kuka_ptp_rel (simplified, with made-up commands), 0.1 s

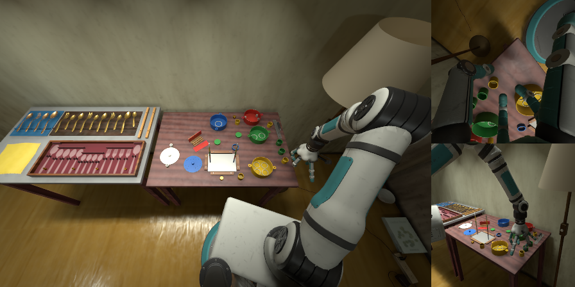R joints 12 45 106 -6 31 -109, 549 -117 137, -4 -4 -100, -20 98 -3, 54, tips 0 -40 147, 113 -37 129, 19 26 147, -19 26 147, -113 -37 129. Torso joints 775. Base. Camera 9 209 968, 51 17 -84, 32 -95 0

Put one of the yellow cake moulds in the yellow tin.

PTP_REL {A1 -0.85, A2 1.18, A3 -1.25, A4 -0.43, A5 0.07, A6 0.33}
GRIP(48.5)
SET_thumb({thumb_x 0.0, thumb_y 1.2, thumb_z -1.4})
SET_middle({middle_x -2.4, middle_y -2.2, middle_z -1.4})
SET_ring({ring_x 2.4, ring_y -2.2, ring_z -1.4})
